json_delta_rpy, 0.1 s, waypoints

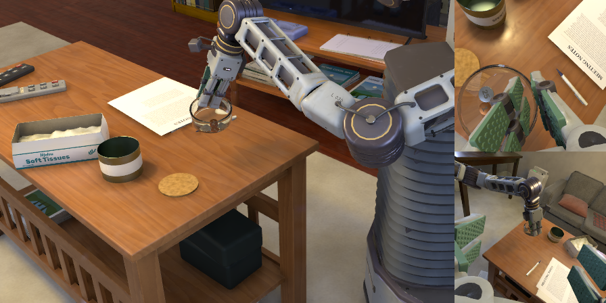R 499 -313 437, 34 84 -42, 93 -36 2, 112. L 692 -18 152, 38 -17 -91, 18 -95 25, 14. Camera 556 1283 795, 7 -85 -52, -100 -4 -7

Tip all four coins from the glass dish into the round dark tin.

{"right": {"position": {"x": 0.0, "y": 0.7, "z": 0.2}, "rotation": {"roll": 0.0, "pitch": -0.1, "yaw": 0.0}}, "left": {"position": {"x": 55.7, "y": 5.8, "z": 25.0}, "rotation": {"roll": -11.0, "pitch": -2.6, "yaw": 6.6}, "grip": 0.00}}
